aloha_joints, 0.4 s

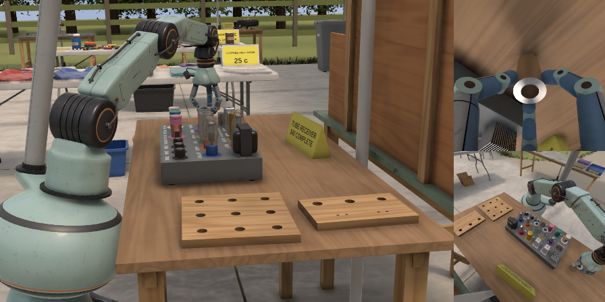R joints -39 49 40 -7 80 49, 522 411 93, 3 2 -100, 99 -17 2, 34, tips 0 -25 146, 22 13 146, -22 12 146. Torso joints 148. Base. Camera -421 -1279 459, 50 83 -26, 85 -52 -2
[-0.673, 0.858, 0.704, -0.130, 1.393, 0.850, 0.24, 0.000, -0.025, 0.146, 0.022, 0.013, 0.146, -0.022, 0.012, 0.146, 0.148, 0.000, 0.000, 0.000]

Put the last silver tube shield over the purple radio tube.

[-0.657, 0.612, 0.972, -0.127, 1.369, 0.836, 0.13, 0.000, -0.013, 0.141, 0.006, 0.003, 0.139, -0.006, 0.003, 0.139, 0.148, 0.000, 0.000, 0.000]
